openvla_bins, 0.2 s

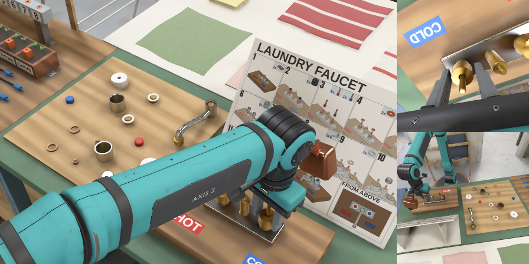R 133 165 927, -1 70 72, -68 -53 50, 38. Camera 873, 0 -69 -72

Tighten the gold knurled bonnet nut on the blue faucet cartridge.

128 128 127 129 71 69 88
